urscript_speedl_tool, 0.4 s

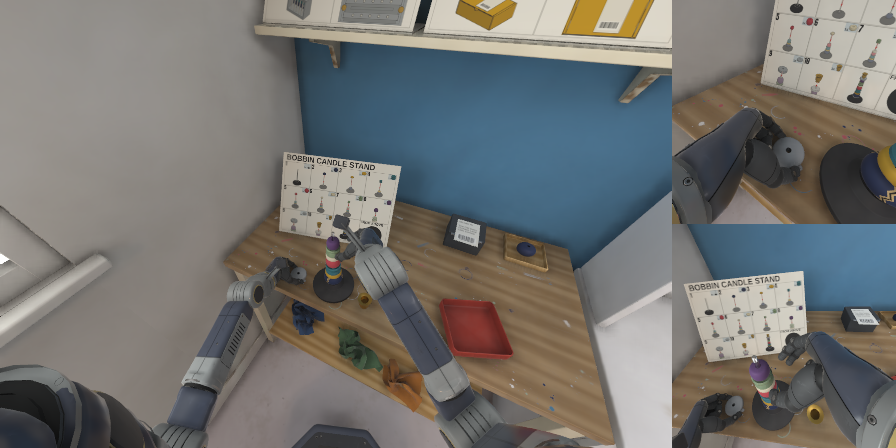R 27 491 410, -51 77 38, 60 0 80, 47, tips 15 16 124, 24 78 125, 6 78 125, -10 40 66, -22 39 59. L -129 692 471, 60 76 25, 40 0 -92, 31, tips 16 -14 125, 15 -75 125, 6 -44 63, -10 -43 56, -22 -42 51. Base. Camera 706, 0 70 71, 100 0 0

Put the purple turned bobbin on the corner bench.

speedl(in_tool([0.050, 0.004, 0.056, 0.00, 0.00, 0.00]), a=5) # right
rq_move(147) # right
set_thumb([-0.001, 0.010, 0.000]) # right
set_index([-0.001, -0.007, 0.002]) # right
set_middle([0.000, -0.005, 0.000]) # right
set_ring([0.000, 0.000, 0.000]) # right
set_little([0.000, 0.000, 0.000]) # right
speedl(in_tool([0.000, 0.000, 0.000, 0.00, 0.00, 0.00]), a=5) # left
rq_move(214) # left
set_thumb([0.000, 0.000, 0.000]) # left
set_index([0.000, 0.000, 0.000]) # left
set_middle([0.000, 0.000, 0.000]) # left
set_ring([0.000, 0.000, 0.000]) # left
set_little([0.000, 0.000, 0.000]) # left
set_base([0.000, 0.000, 0.000])
